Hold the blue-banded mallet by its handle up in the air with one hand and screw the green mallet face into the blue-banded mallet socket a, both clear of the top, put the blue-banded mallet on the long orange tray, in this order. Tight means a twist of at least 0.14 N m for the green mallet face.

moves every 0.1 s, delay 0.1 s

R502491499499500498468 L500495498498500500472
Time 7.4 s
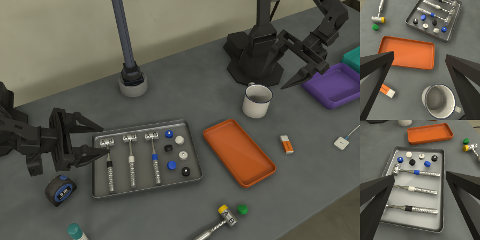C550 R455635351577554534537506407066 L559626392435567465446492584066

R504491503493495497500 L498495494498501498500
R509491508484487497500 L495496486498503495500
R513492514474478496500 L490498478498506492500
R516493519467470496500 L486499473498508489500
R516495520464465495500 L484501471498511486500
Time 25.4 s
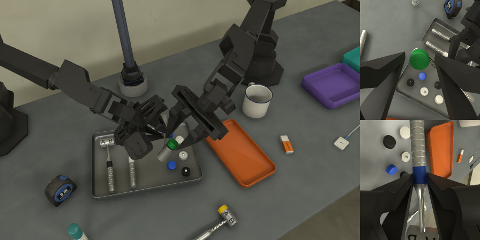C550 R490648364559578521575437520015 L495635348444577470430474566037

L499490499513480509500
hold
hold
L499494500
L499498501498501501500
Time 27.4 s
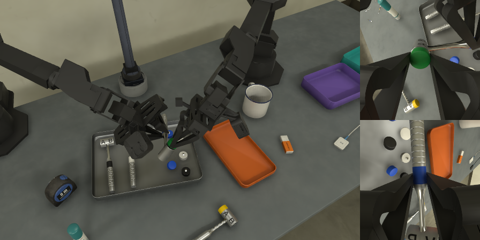C550 R490648364559578522575437520015 L495637348444577471517545587023

L497487501454560478500
L498487501454560478500
L498486501454559478500
L498486500454559478500
L498486500454559478500
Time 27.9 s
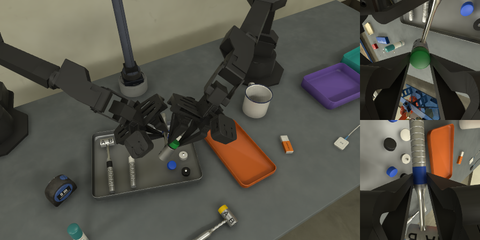C550 R490648365559578522575437520015 L495637348444577470580560503023

L498485500454559478500
L498485500454559478500
L498484499453559478500
L498484499453559478500
L499484498453559478500
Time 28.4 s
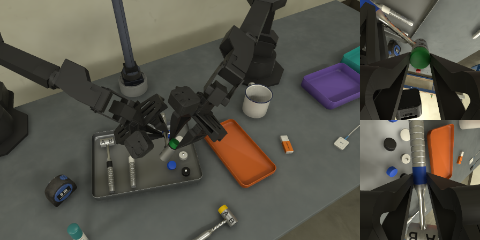C550 R490648365559578522575437520015 L495637348444577471553507415023

L499483498453559478500
L500483498453558478500
L500482497453558478500
L500481497452558478500
L500481497452559478500
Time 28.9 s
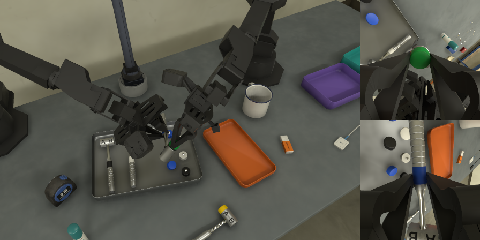C550 R490648364559578521575437520015 L495637349444578471466447423023

L500480497452559479500
L500480497455555480500
L500479497467539487500
L500479497480521494514
hold
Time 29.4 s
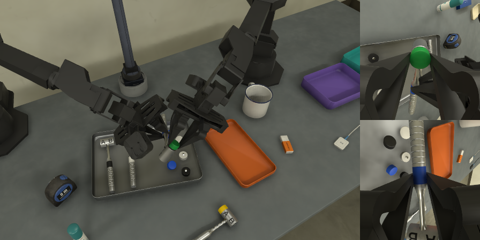C550 R490648364559578521575437520015 L495637349444578471418443503024

hold
hold
L500479497498497504500
L500479497510481510500
L500480497524462517500
L500480497534448523500
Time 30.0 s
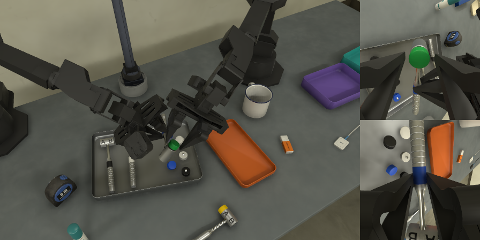C550 R490648364559578521575437520015 L495637349444578471419442502037

L501480496538443525500
L501480496539441525500
L501480496539441525500
L501481496539441525500
L501481496539441525500
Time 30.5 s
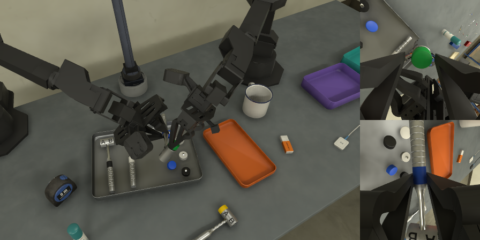C550 R490648364559578521575437520015 L495637349444578471472450418037

L500481497540440526500
L500481497540440526500
L500481497540441526500
L500481497539441526500
L500481497540441525500
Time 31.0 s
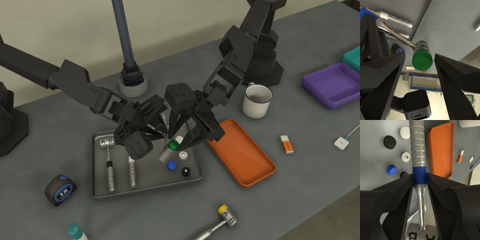C550 R490648364559578521575437520015 L495637348444577471558512420037

L501481497540441525500
L501482497540441525500
L501481497539441525500
L501481497539441525500
L501481497539441526500
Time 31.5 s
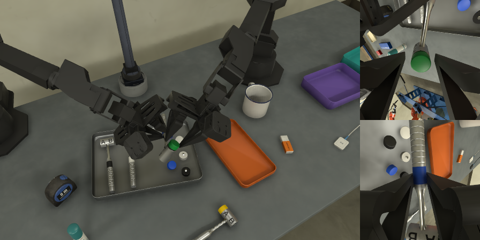C550 R490648364559578521575437520015 L495637349444578471578561512037

L501481497539441526500
L501481497540441526500
L501482498540441526500
L501482498540441525500
L501482498540441525500
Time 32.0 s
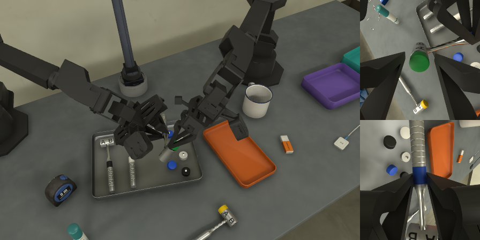C550 R490648364559578521575437520015 L495637348444577471510542590037

L501482498540441525500
L501482498540441525500
L500482498538445524500
L500482498526460518500
hold
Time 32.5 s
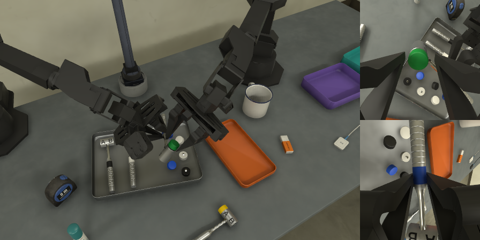C550 R490648364559578521575437520015 L495637348444578471431475568037

hold
hold
L502485495497499502500
L504487494496501501500
L504488493
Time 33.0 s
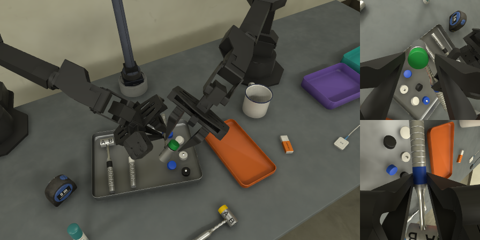C550 R490648364559578521575437520015 L495637348444578471422463550037

L504488493496501501462
L502488494497500502500
hold
hold
hold
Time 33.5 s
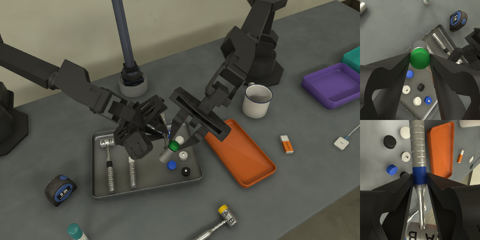C550 R490648364559578521575437520015 L496637348444577471423463552024

hold
L500487496495503500500
L500487496483518494500
L500487496469537487500
L500487496459551481500
R503480497499501496500 L500486496455556479500
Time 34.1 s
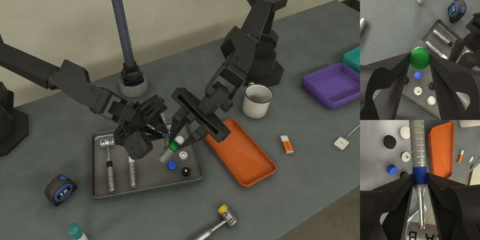C550 R490648364559578521575437520015 L496637348444577471437482575023

L500486496454558478500
L500486496454558478500
L500486497454558478500
L500486497454558478500
L500486497453559478500
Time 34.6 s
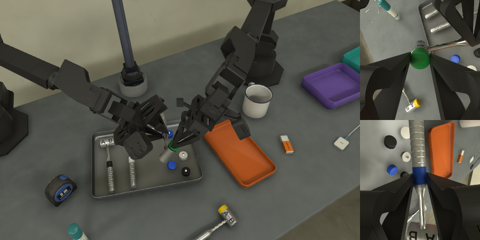C550 R490648364559578521575437520015 L496637348444577471519546587023

L500486497453559478500
L500486497453559478500
L500486497454558478500
L500485497454558478500
L500485497454559478500
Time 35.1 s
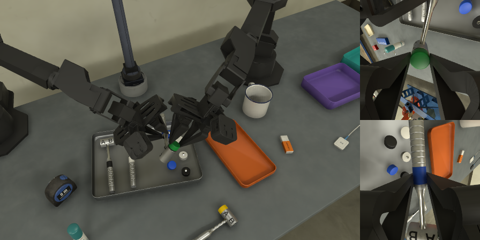C550 R490648364559578521575438520015 L496637348444577471581559501023

L500485497453559478500
L500485497453559478500
L499485497453558479500
L499485497454558479500
L499485497453558479500
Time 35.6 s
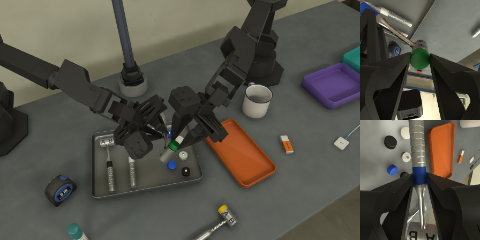C550 R490648364559578521575438520015 L496637348444578471551505414023

L499485498453558478500
L499485498453558478500
L500484498453558478500
L500484499453559478500
L500484499453559478500
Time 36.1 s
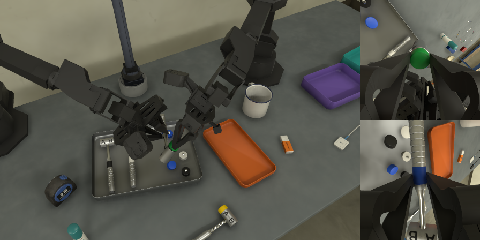C550 R490648364559578521575438520015 L495637348444578471464445425023

L500484499454558478500
L500484499456555480500
L500484499468539486500
L500484499481521493514
hold
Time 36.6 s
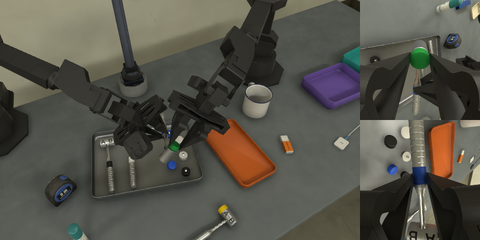C550 R490648364559578521575438520015 L495637348444578471418443506024

L499484499495502501500
hold
L499484499498498503500
L499484499510482509500
L499484499524462517500
L500484499535448523500
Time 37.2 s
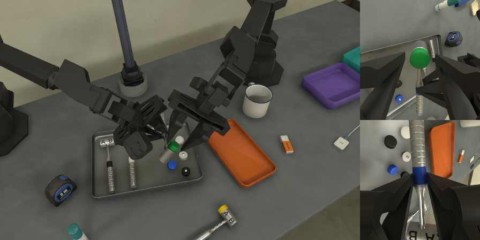C550 R490648364559578521576438520015 L495637348444578471418443504037

L500484500539443525500
L500484500540441525500
L500485500541441525500
L500484500541441525500
L500484500540441525500
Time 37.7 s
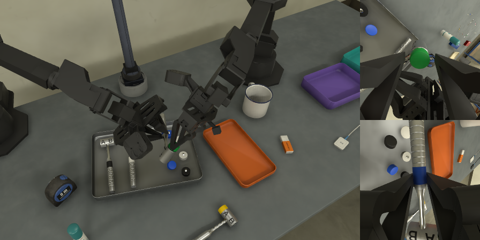C550 R490648364559578521576438520015 L495637348444577470479452414037

L500484499540441525500
L500484499540441525500
L500484499540441525500
L499484500540441525500
L499484500540441525500
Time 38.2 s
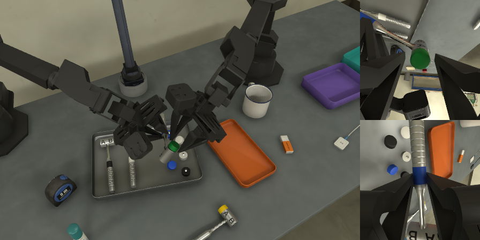C550 R490648364559578521576438520015 L496637348444578470557510418037

L499483500540441525500
L499483500540441526500
L499483500540442526500
L499483500540441526500
L500484500541441525500
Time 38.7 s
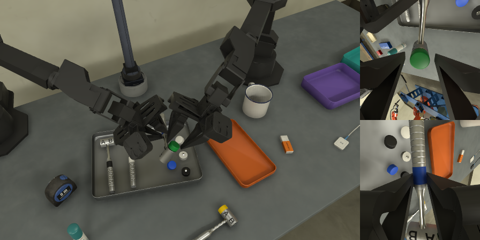C550 R490648364559578521576438520015 L495637348444577470576562519037

L500484500541441525500
L500484500540441525500
L500484499540441525500
L500484499540441525500
L500484499540442525500
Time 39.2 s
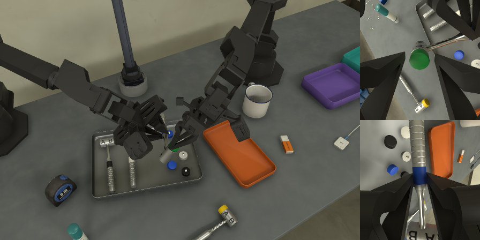C550 R490648364559578521576438520015 L495637348444577471511542590037

L500484499540442525500
L500484499540441525500
L500484499538444524500
L500484499527460518500
L500484499513478510500
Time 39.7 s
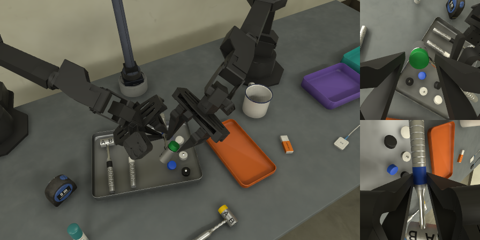C550 R490648364559578521576438520015 L495637348444577471432477569037

hold
hold
L500491499498500501500
L499497499
L499498499498501501500
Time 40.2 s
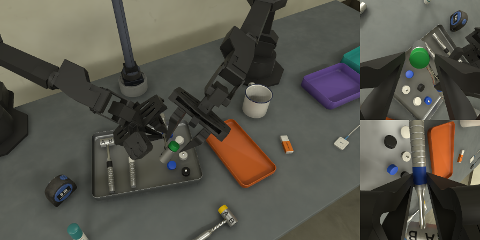C550 R490648364559578521576438520015 L495637348444578471422464552037

L499498499498501501462
hold
hold
hold
L500494499496503500500
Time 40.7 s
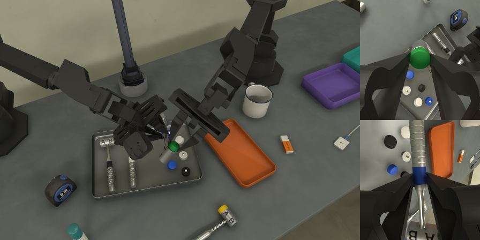C550 R490648364559578521576438520015 L495638348444577471423464553023

L500494499485519493500
L500493499471537486500
L500493499461551481500
L500492499457557479500
L500491499455559478500
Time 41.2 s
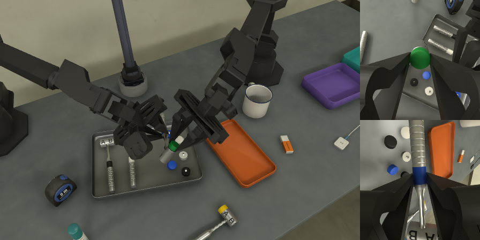C550 R490648364559578521576438520015 L496638348444577471450497586023

L499491499455559478500
L499491499455559478500
L499490499455559478500
L499490499455559478500
R504480495 L499490499455559478500
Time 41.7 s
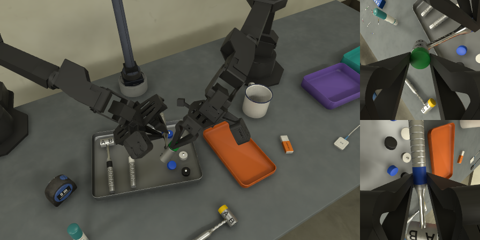C550 R489648364559578521576438520015 L496638348444577471537555575023

L499489499454559478500
L499489499454559478500
L499488499454559478500
L499488499454559478500
L499487499454559478500
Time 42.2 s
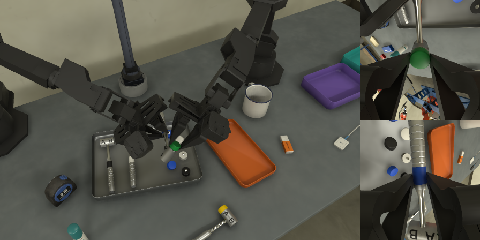C550 R490648364559578521576438520015 L496638348444577471583552478023

L500487499454559478500
L500487499454559478500
L500486498454558478500
L500486498454558478500
L500485498453558478500
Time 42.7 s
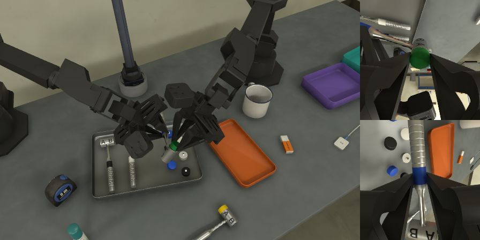C550 R490648364559578521576438520015 L495638348444577471535490407023

L501485497453559478500
L501484497453559478500
L501483497453558478500
L501483497453558478500
L501482496453558479500
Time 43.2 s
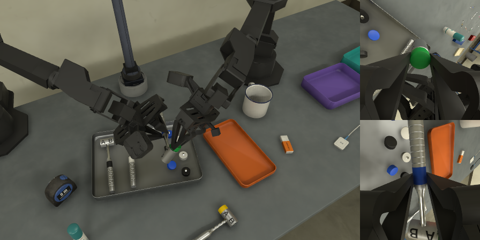C550 R490648364559578521576438520015 L495638348444578472447440440023

L501481496455555480500
L500481496467539487500
L500481496480521494514
hold
hold
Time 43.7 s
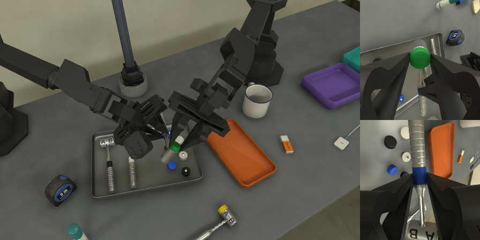C550 R490648364559578521576438520015 L496638348444578472417445511029

hold
L501481496498496503500
L501481496510480509500
L500481496524462517500
L500481497533448522500
